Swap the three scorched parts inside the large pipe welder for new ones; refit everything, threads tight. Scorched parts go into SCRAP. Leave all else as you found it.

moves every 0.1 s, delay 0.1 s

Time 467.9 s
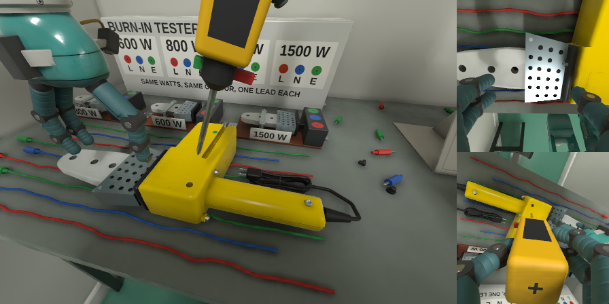C540 R500495287473596500407474474036t500474644i512529646m488525647e564398246 L457537297500600499597500476090t500554646i512447647m488448647e387456284 E514540

R480502499503485490500
R480503499502485490500
R480504499501485490500
R482504499501485491500
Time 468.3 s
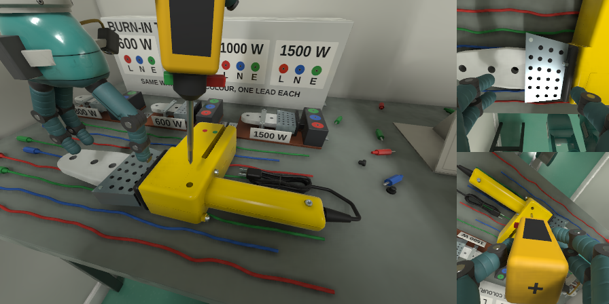C540 R491497287491600498414491450036t500474644i512529646m488525647e549400249 L457537297500600499597500476090t500554646i512447647m488448647e387456284 E514540

R483504499500487492500
R489503499500491494500
R493502499500495497500
R497500500500498499500t500539480i500464485m500466485
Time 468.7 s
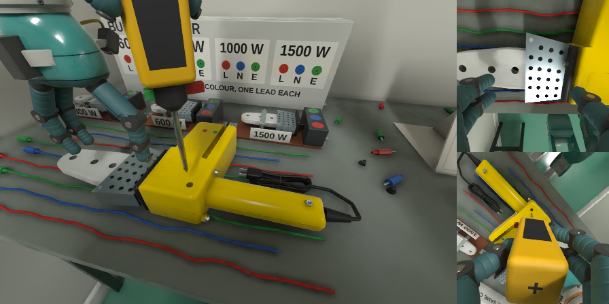C540 R487499286498600498420497440036t500474644i512529646m488525647e541402250 L457537297500600499597500476090t500554646i512447647m488448647e387456284 E514540

hold
hold
R501499500500500500500
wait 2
R500498500
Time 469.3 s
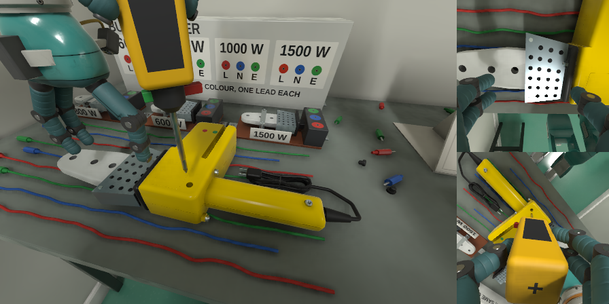C540 R487499287499600497421497439036t500474644i512529646m488525647e540402250 L457537297500600499597500476090t500554646i512447647m488448647e387456284 E514540

R500497500 L500499500
hold
L500499500
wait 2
R501503499 L500507500
